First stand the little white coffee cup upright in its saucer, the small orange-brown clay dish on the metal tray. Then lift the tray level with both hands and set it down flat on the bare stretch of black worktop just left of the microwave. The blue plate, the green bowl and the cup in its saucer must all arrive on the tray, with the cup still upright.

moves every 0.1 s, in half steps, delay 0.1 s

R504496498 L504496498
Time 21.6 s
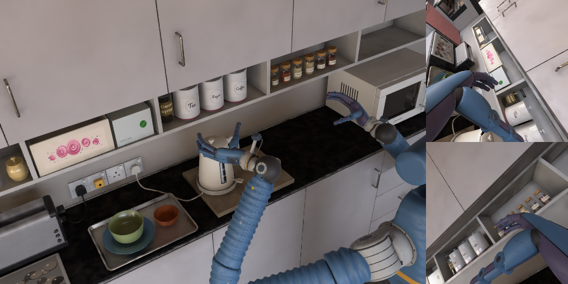C536 R606745640402483491498459591117t515473639i523611642m506611642r489611637e729857659 L491715566478485596596481519116t515527639i523389642m506389642r489389637e486819466

L510504507497502500500t500497501i500504500m500504500r500504500
L518514519493502502500t500494502i500507500m500507500r500507500
R503498500 L527528536487506505500t500491502i500510500m500510500r500510500
L535540548482508505500t500490501i500510500m500511500r500510500
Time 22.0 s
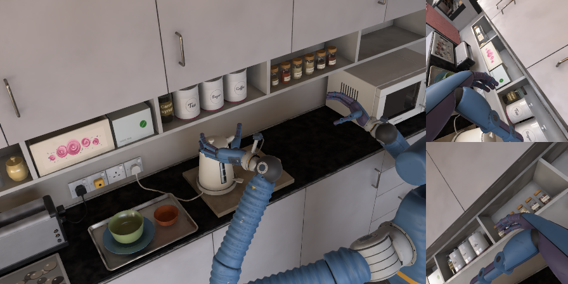C536 R606744640402483491498459591117t515473639i523611642m506611642r489611637e729857659 L493717569479488597597482519113t515522640i523395642m506394642r489394637e485819466

L541552559478514507500t500491503i500511500m500511500r500511500e500502503
L548558566475520507500t500491501i500511500m500511500r500511500e500506506
L550564570473524508500t500492503i500503500m500502500r500506500e502510515
L550564573473524508500t500485504i500507500m500503500r500504500e500510521
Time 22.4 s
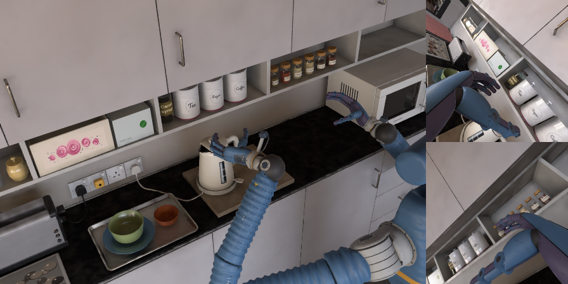C536 R606744640402483491498459591117t515473639i523611642m506611642r489611637e729857659 L503732584492506600599490508085t515509643i523409642m506409642r490409637e485819469

L550566573473522508500t500500498i500502500m500502500
L550562573473520508500t500500497
L550564573473520508500t500501499i500502500m500501500
L551564574475520510500t500489503i500508500m500504500
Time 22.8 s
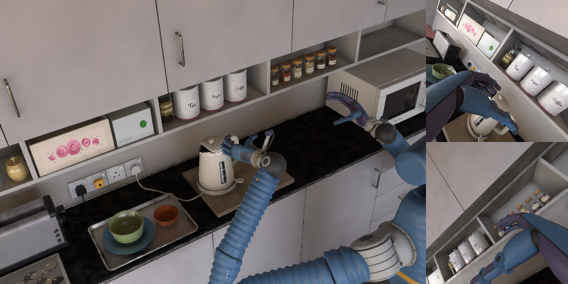C536 R606745640402483491498459591117t515473639i523611642m506611642r489611637e729857659 L514747599506524597600496495081t515507643i523411642m506410642r490410637e485821477

L551564574474516511500t500502499i500499500m500501500
L551564574474514511500t500504497i500498500e502508569
L554564574474512511500t500505497i500495500e503508573
L554564574474510511500e506510582
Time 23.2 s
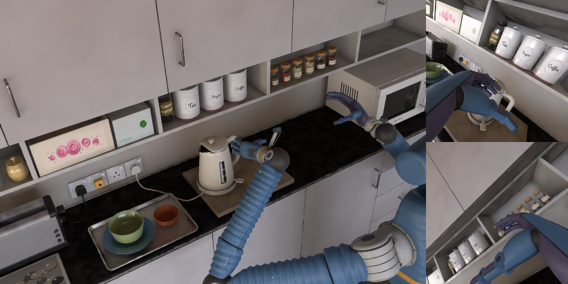C536 R606745640402483491498459591117t515473639i523611642m506611642r489611637e729857659 L523761613513541590599501485080t515507642i523412642m506412642r490410637e485822488

L554564574474508511500e511512589
L553564576475506510500e514512591
L553564576475504510500e517508594
L554566574474502511500e523508597
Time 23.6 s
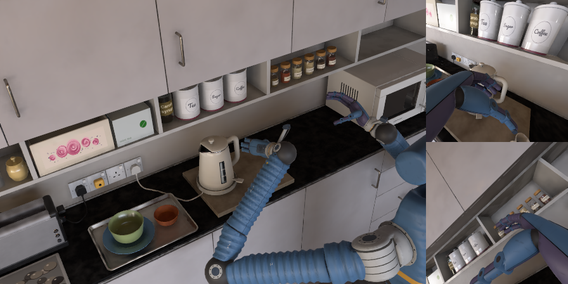C536 R606745640402483491498459591117t515473639i523611642m506611642r489611637e729857659 L534776628514558581598505480080t515506642i523411642m506411642r490410637e487823506

L556566573474500511500e527506598
L554566574472498510500e530504598
L550570570472498510500e534504593
L545566563473496508500e533504585
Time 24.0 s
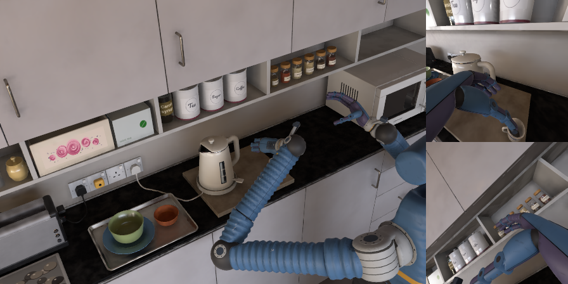C536 R606745640402483491498459591117t515473639i523611642m506611642r489611637e729857659 L545794645508575566597508478080t515506642i523411642m506411642r490410637e493824531

L536560549475498507500e528504564
L526552534476502505500e520504543
L514542518482504505500
L506532505486504503500
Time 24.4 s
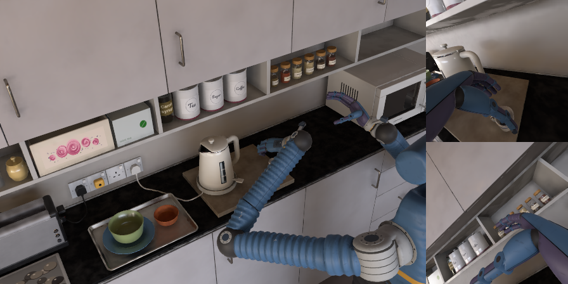C536 R606744640402483491498459591117t515473639i523611642m506611642r489611637e729856659 L550805652505584554597509477080t515506642i523411642m506411642r490410637e497824540

L500518500490504502500
R500496497 L500506497496502502500
hold
L501496499
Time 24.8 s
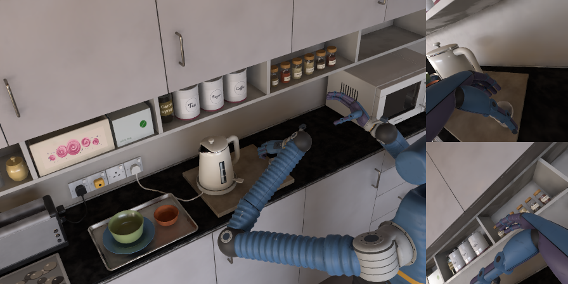C536 R606745640402483491498459591117t515473639i523611642m506611642r489611637e729857659 L551809652505587549596509475080t515506642i523411642m506411642r490410637e498825541

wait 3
L501494496
L501492496
hold
hold
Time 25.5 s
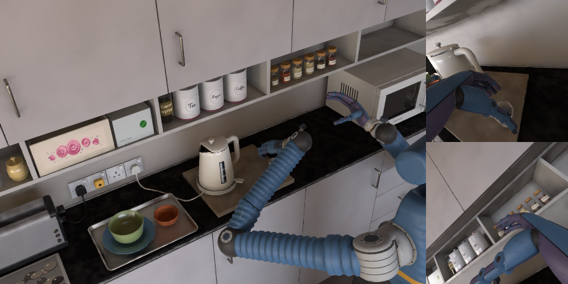C536 R606745640402483491498459591117t515473639i523611642m506611642r489611637e729857659 L550809652505587549596509475080t515506642i523411642m506411642r490410637e498825541

hold
L500512497t500501500i500499500m500499500r500499500
L497528494
L497538494m500499500
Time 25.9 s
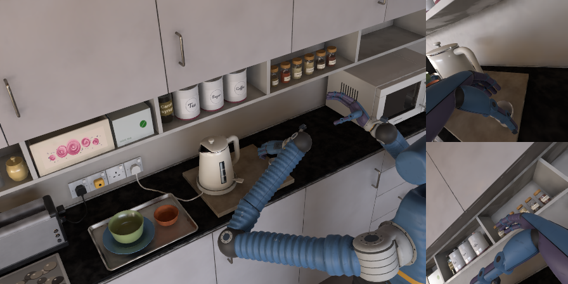C536 R606745640402483491498459591117t515473639i523611642m506611642r489611637e729857659 L550812652505587549596509475081t515507642i523411642m506411642r490409637e498826540

L498536496e498520482
L501530499e499514486
L501522499
L503510497
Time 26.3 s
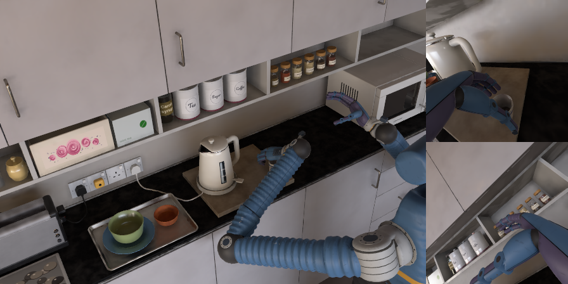C536 R606745640402483491498459591117t515473639i523611642m506611642r489611637e729857659 L550818652505587549596509475082t515507642i523410642m506410642r490409637e498829537

hold
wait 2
Lt500498500i500503500m500503500r500504500
Lt500495501i500507500m500507500r500507500
Lt500492501i500510500m500510500r500510500
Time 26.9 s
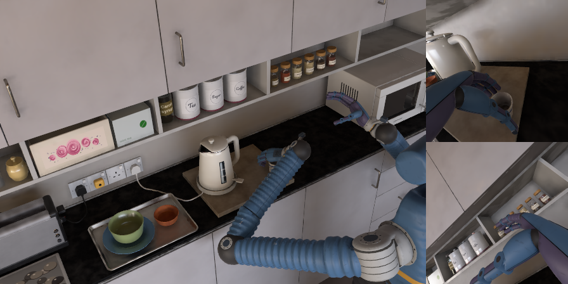C536 R606745640402483491498459591117t515473639i523611642m506611642r489611637e729857659 L550819652505587549596509475077t515505642i523413642m506413642r490413637e498830536

L500498500t500490501i500511500m500511500r500510500
Lt500491501i500505500m500505500r500506500
Lt500495501i500505500m500505500r500505500
Lt500499500i500501500m500501500r500505500
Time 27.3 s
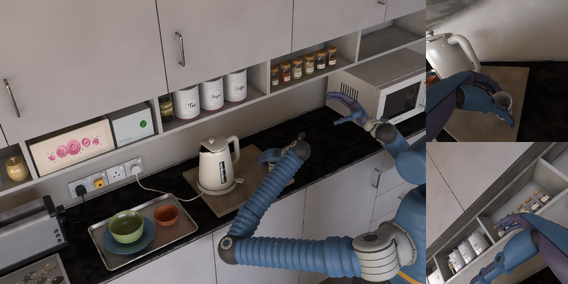C536 R606745640402483491498459591117t515473639i523611642m506611642r489611637e729857659 L550819652505587549596509475059t515496643i523422642m506423642r490422637e498830536

Lt500490502i499508499m500504499r500506500
Lt500477503i499513497m500506498
Lt501469503i498517496m500508498
Lt501473502m500508498
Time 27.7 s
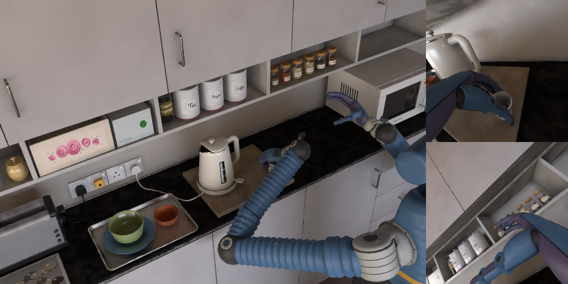C536 R606745640402483491498459591117t515473639i523611642m506611642r489611637e729857659 L550819652505587549596509475054t515492645i523423642m506424642r490428637e498830536

Li499518496m500510498r500501500
Lt502478500m500511497
Lt502479500
Lm500510497
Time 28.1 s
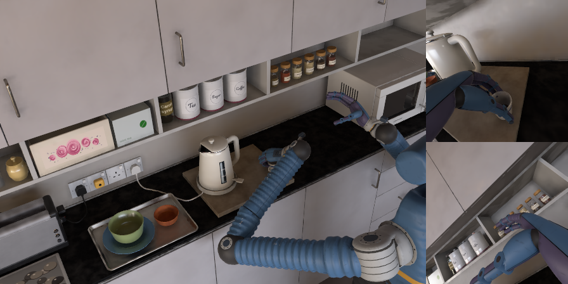C536 R606745640402483491498459591117t515473639i523611642m506611642r489611637e729857659 L550819652505587549596509475053t514491645i524423642m506423642r490429637e498830536

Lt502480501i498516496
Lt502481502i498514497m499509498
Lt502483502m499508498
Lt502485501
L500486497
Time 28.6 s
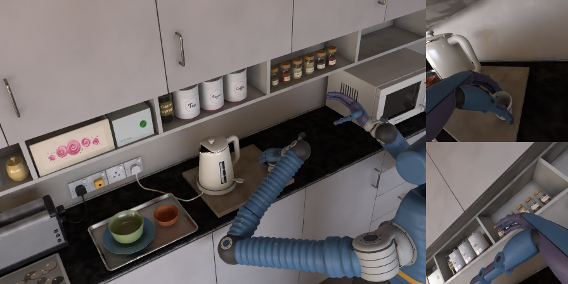C536 R606745640402483491498459591117t515473639i523611642m506611642r489611637e729857659 L550819652505587549596509475053t515491645i523423642m506423642r490429637e498830536

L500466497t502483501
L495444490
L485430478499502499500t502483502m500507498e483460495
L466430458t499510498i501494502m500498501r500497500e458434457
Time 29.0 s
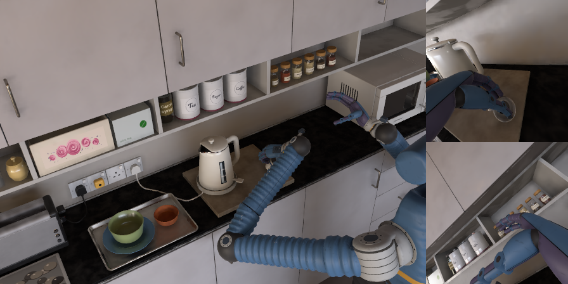C536 R606745640402483491498459591117t515473639i523611642m506611642r489611637e729856659 L549812651505587549596509475030t517477646i522435640m506430641r490429637e498828538

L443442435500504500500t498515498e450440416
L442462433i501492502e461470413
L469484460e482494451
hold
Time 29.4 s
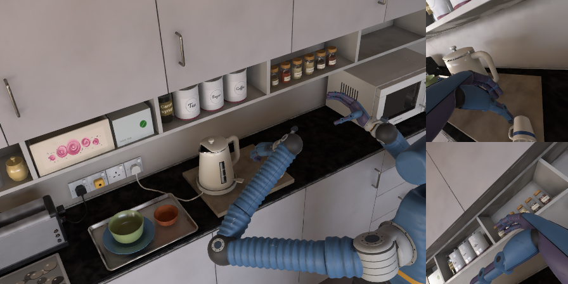C536 R606744640402483491498459591117t515473639i523611642m506611642r489611637e729857659 L539802639506587549596509473048t515490644i523427642m506427642r490426637e489816523

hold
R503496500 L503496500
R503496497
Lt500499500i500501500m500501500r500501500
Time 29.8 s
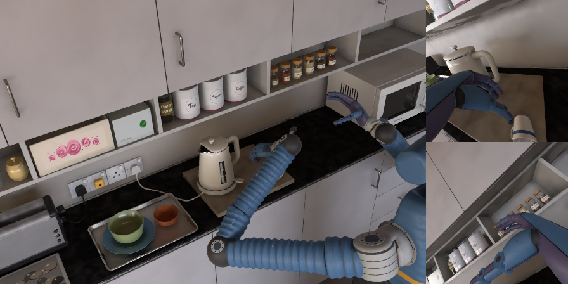C536 R606745640402483490498459591117t515473639i523611642m506611642r489611637e729856659 L539803639506587548596509473049t515491644i523427642m506427642r490426637e489816523

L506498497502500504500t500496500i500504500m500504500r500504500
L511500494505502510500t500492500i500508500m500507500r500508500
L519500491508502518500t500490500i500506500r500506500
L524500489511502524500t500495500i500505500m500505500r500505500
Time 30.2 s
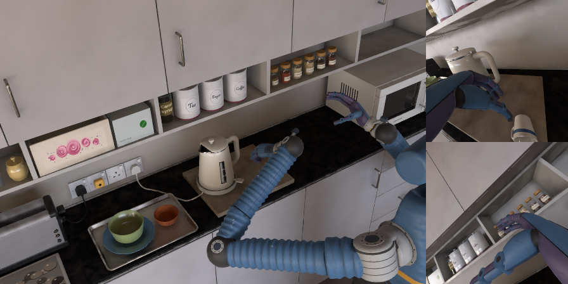C536 R606745640402483491498459591117t515473639i523611642m506611642r489611637e729857659 L540803638501586551595516472034t515482644i523434642m506433642r490433637e489816523

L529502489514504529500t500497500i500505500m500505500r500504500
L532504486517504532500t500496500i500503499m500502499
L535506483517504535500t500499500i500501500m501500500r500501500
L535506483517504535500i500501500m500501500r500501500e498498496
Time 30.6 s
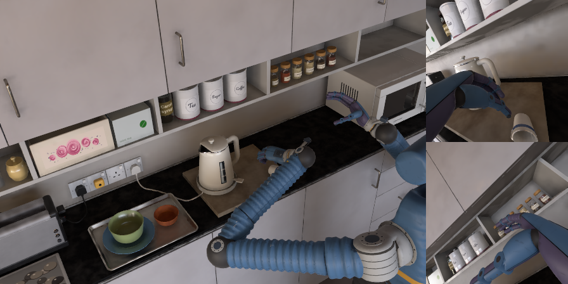C536 R606745640402483491498459591117t515473639i523611642m506611642r489611637e729857659 L545804636483578560588540473026t515478644i523437642m506437641r490437637e489817522

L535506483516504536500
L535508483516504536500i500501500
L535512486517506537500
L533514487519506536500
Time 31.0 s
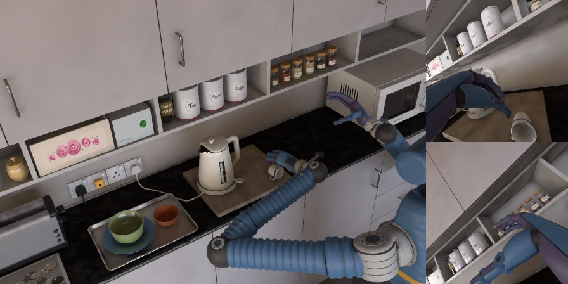C536 R606745640402483491498459591117t515473639i523611642m506611642r489611637e729857659 L551805634468566568576561476026t515479644i523438642m506438642r490437637e489816522

L529518489517504535500e501510499
L525524490517504535500e501510496
L520528496517504535500e500512492
L514530499517504535500
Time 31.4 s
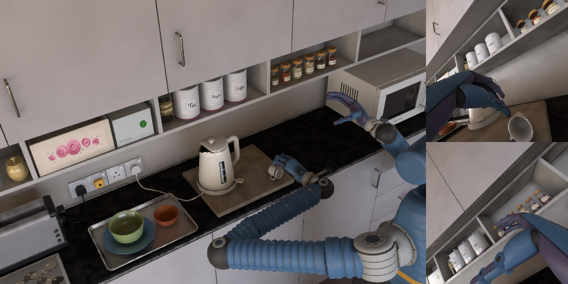C536 R606745640402483491498459591117t515473639i523611642m506611642r489611637e729857659 L556809632455545577554583484026t515479644i523438642m506438642r490437637e489819521

L509528502514504532500
L506526503513504528500
L503522503512504525500
L503518503511504521500
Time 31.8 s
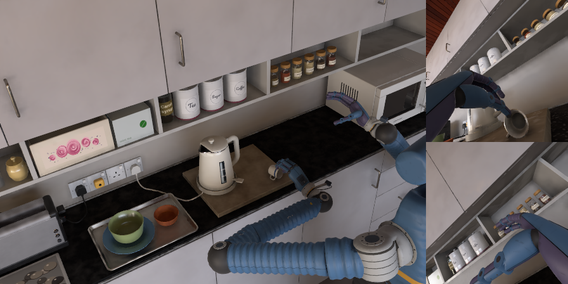C536 R606745640402483491498459591117t515473639i523611642m506611642r489611637e729857659 L557814633450529582537593490026t515479644i523438642m506438642r490437637e489821519

L500514503508502515500
L500510503506502511500e500500497
L501504501503502508500
hold
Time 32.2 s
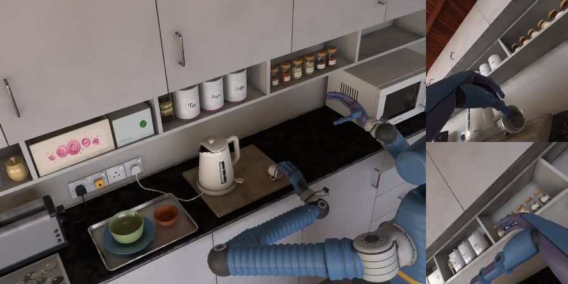C536 R606745640402483491498459591117t515473639i523611642m506611642r489611637e729857659 L556817634448519584526596495026t515479644i523438642m506438642r490437637e489823518

hold
L495498506
L488500513
L482502519
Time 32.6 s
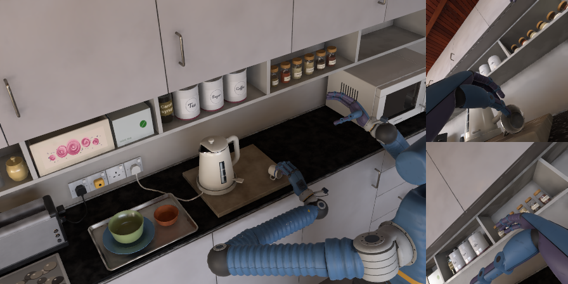C536 R606745640402483491498459591117t515473639i523611642m506611642r489611637e729857659 L556817635449518584525597495026t515479644i523438642m506438642r490437637e489822517

L482500519t500498500i500501500m500501500r500502500
L484500515t500495500i500505500m500504500r500505500e500496500
L488500510e499494501
L495498506t500495500i500505500m500504500r500505500
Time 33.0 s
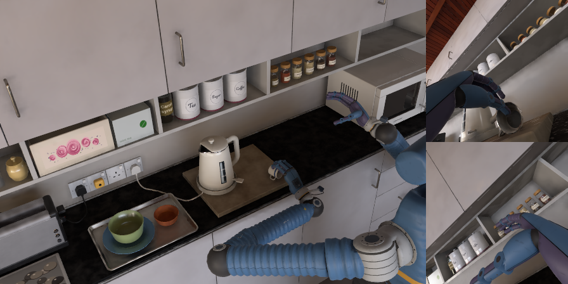C536 R606745640402483491498459591117t515473639i523611642m506611642r489611637e729857659 L552818639449518584525597495018t515475644i523442642m506441642r490441637e488821517

Lt500495499i500505500m500504500r500505500
Li500505500m500504500r500505500
Lt500495499i500505500m500504500r500505500
Lt500495499i500505500m500504500r500505500
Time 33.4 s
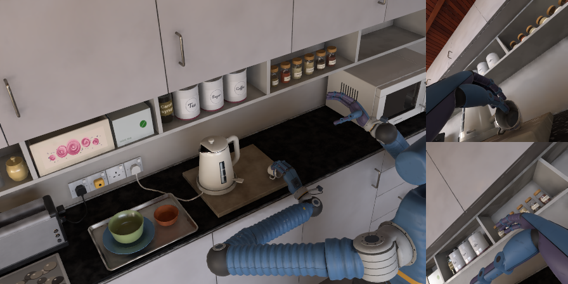C536 R606745640402483491498459591117t515473639i523611642m506611642r489611637e729857659 L551818639449518584525597495006t515468644i523448642m506446642r490447637e488821517

Lt500495499i500505500m500504500r500505500
Lt499501500i500501500m500504500r500505500
Lt500495500i499504498m500501499
Lt501483498i498510495m500503497
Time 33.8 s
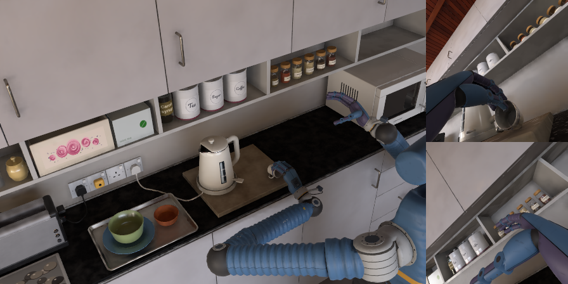C536 R606745640402483491498459591117t515473639i523611642m506611642r489611637e729857659 L551818639449518584525597495002t515466644i523450643m506449642r490453638e488821517

Lt502470495i497514493m500505496
Lt503468494i496515492m500508496
Li496517492m500510496r500501500
Lm500511495r500502500
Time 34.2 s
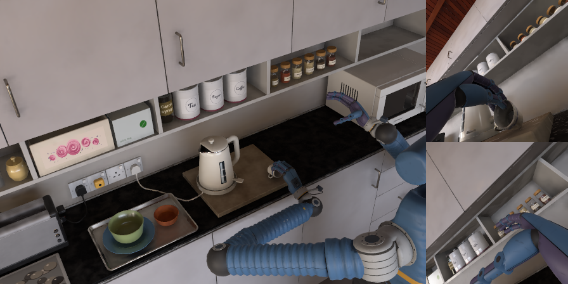C536 R606745640402483491498459591117t515473639i523611642m506611642r489611637e729857659 L551818639449518584525597495000t514462644i523450642m506447642r490454638e488821517

L501494499500498497500r500504498
L500490500497498494500t504471494r500505497
L501484501492496490500
L500480503487492485500r500503499
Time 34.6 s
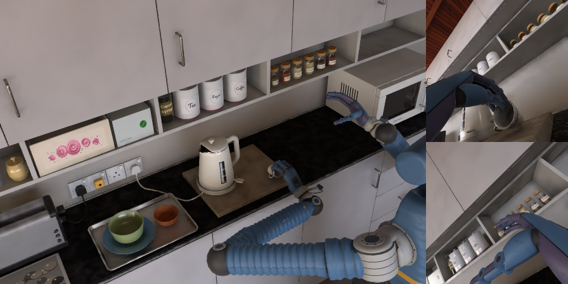C536 R606745640402483491498459591117t515473639i523611642m506611642r489611637e729857659 L551817640448521583528596494000t515462644i524451642m507448642r489456637e488821517

L499476504482488481500
L496474504481486477500e506488532
L493474505478486474500e507484534
L492474503476486473500t504470494r501501500e509488532
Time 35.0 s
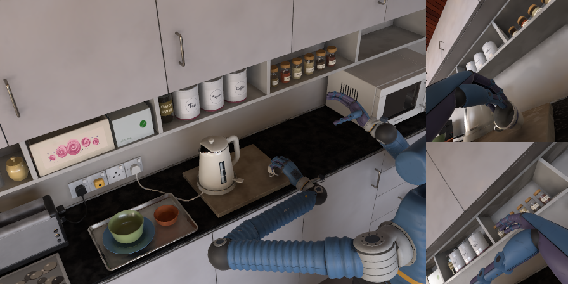C536 R606744640402483491498459591117t515473639i523611642m506611642r489611637e729857659 L550814640446542573545588484000t515462644i524451642m507448642r489456637e490819524

L492478500476486473500e509492532
L487480499478484474500e509494532
L487482499478484474500e510496531
L484484499476484473500e510498528
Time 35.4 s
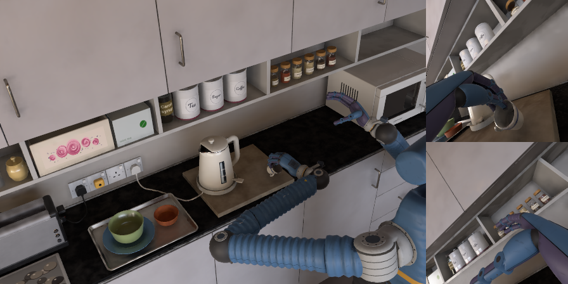C536 R606745640402483491498459591117t515473639i523611642m506611642r489611637e729857659 L547812640449560561561576476000t515462644i524450642m507448642r490456638e491817529

L487488499479488475500e502470521
L493492499484490482500e488416516
L493490499488492486500e482372508
L491490498488492486500t505470494i495518491r500502499e487384502
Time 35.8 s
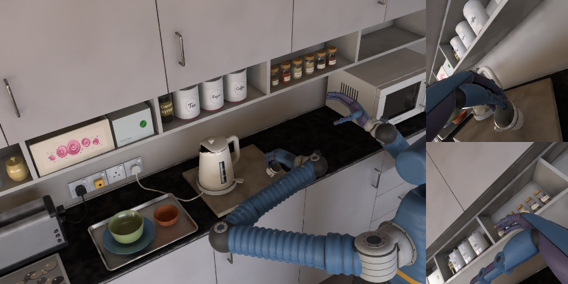C536 R606745640402483491498459591117t515473639i523611642m506611642r489611637e728857659 L545811640455576547575561473000t515462644i524450643m507448642r490456638e490802533

L490490496487492485500e494418500
L487490496484488479500e499434501
L483492498478486474500e502442504
L482490499476486473500e503442503
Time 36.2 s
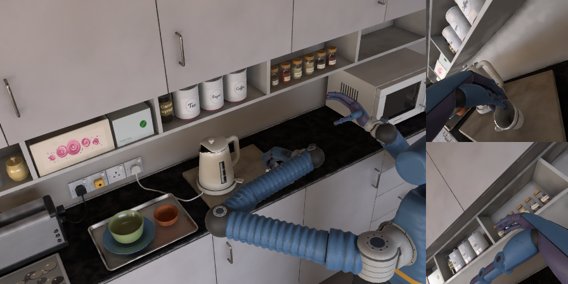C536 R606744640402483491498459591117t515473639i523611642m506611642r489611637e729857659 L542811639464587534585546473000t516462644i525451642m507448642r490456638e489785533

L483496498476486473500e503444500
L484492496478486474500e501446496
L487492496481488477500e503454497
L487496496484490479500e504462498
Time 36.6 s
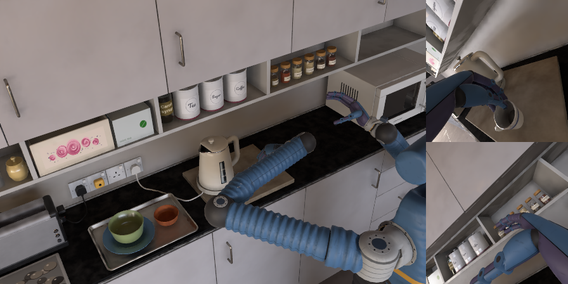C536 R606745640402483491498459591117t515473639i523611642m506611642r489611637e729857659 L540811638478596517594525476000t516462644i525451642m507448642r490456638e490774533

L487496499486490482500e506462500
L490494499488492486500e503468497
L494492497491494489500e503480500
Lt505470493e501492501
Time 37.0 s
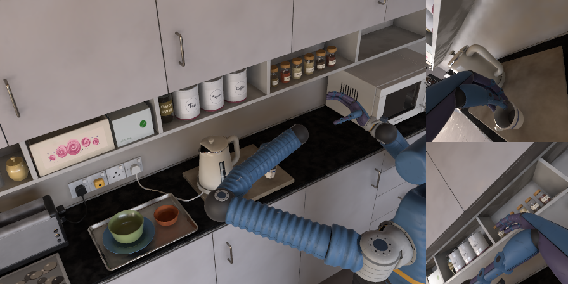C536 R606744640402483491498459591117t515473639i523611642m506611642r489611637e729856659 L538811637487599508597514480000t516462644i525451642m507448642r490456638e490768532

hold
hold
hold
L501474499500502500500e504476498
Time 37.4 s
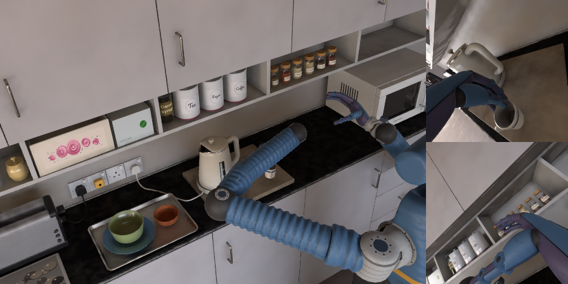C536 R606745640402483491498459591117t515473639i523611642m506611642r489611637e728857659 L538811637489599507597512480000t516462644i525451642m507448642r490456637e490767532

L497454494e505446486
L479440475500500500500e504416457
L457450452500494500500e501412431
L435456435503492500500e496420404
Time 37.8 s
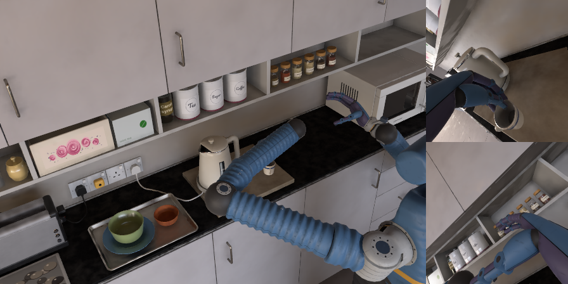C536 R606745640402483491498459591117t515473639i523611642m506611642r489611637e729857659 L533802632489599507597512481000t516462644i525451642m507448642r490456637e491751523

R500496497 L422474423501490499500e487460396
L414488419500492500500e477504395
L412496422500494500500e474530398
L409498428500496500500e479534402
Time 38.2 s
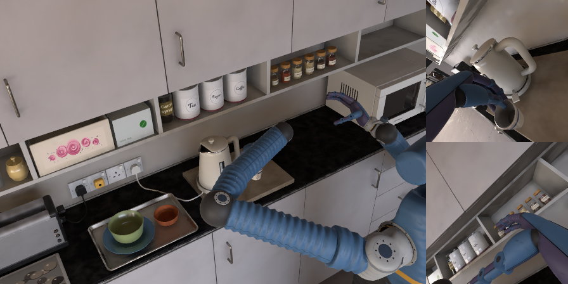C536 R606745640402483491498459591117t515473639i523611642m506611642r489611637e729857659 L516799617489599507598512486000t516462644i525451642m507448642r490456637e487749500

L408500432t506469493i494518491r500501499e481538402
L404502439e488538410
L400504449501502501500e491542415
L393504459e494540424
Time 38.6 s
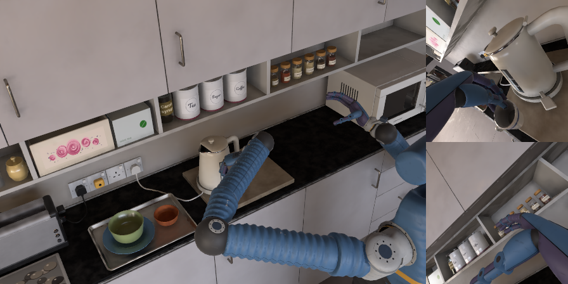C536 R606745640402483491498459591117t515473639i523611642m506611642r489611637e729857659 L495800604489599507598512487000t516462644i524450643m507448642r490456637e484757480

L391506465500504500500e497536435
L392508469500506500500e498542446
L391506471501506501500
L391506471501508501500
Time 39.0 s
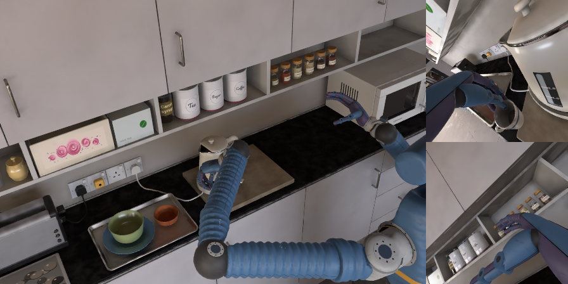C536 R606745640402483491498459591117t515473639i523611642m506611642r489611637e729857659 L472803597490599508598511483000t516462644i524450643m507448642r490456637e484765466

L390506472500510503500
L390508472500512503500
L391510474501514501500e504522466
L397510476501514501500e504514471
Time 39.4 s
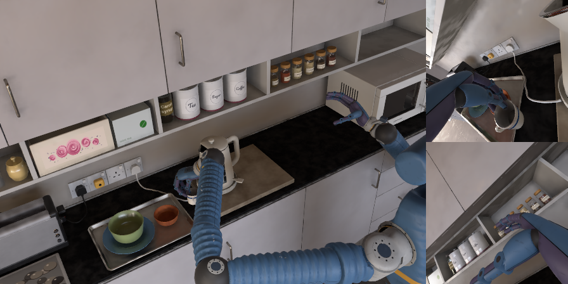C536 R606745640402483491498459591117t515473639i523611642m506611642r489611637e729857659 L451805592490599508596512477000t516462644i524450643m507448642r490456637e484770460

L406508479501512501500e502510486
L421510482
L436510484
L451506488
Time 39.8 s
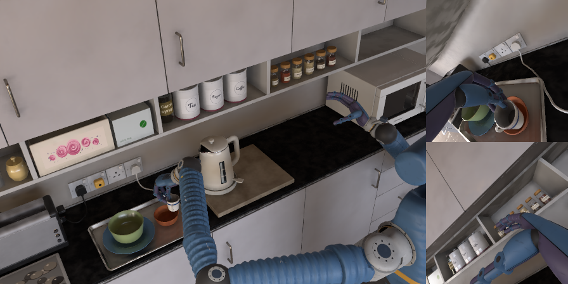C536 R606745640402483491498459591117t515473639i523611642m506611642r489611637e729857659 L432808588491599509595512470000t516462644i524450643m507448642r490456637e485773455

L464504492
L481500494
hold
hold
